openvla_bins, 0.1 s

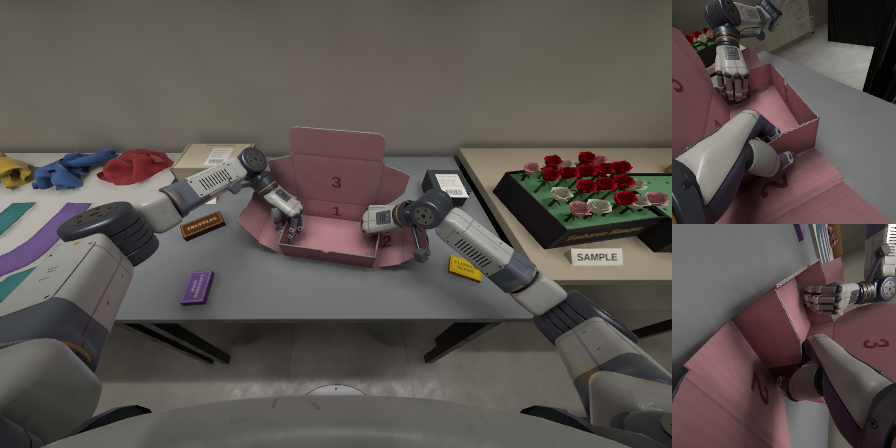R 112 24 693, 4 23 97, -100 -2 5, 0, tips 16 39 124, 21 52 126, 4 49 124, -12 47 121, -28 49 109. L -139 35 671, -4 87 49, -97 -15 19, 0, tips 19 -40 124, 22 -52 126, 3 -51 125, -13 -48 122, -27 -48 109. Base. Head 0 50. Camera 564, 0 -65 -76

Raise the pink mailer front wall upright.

129 126 126 128 128 128 1 128 128 128 128 128 128 128 128 128 128 128 128 128 128 128 128 127 128 128 129 129 0 128 128 128 128 127 129 128 128 128 128 129 128 128 128 128 128 128 128 128 128
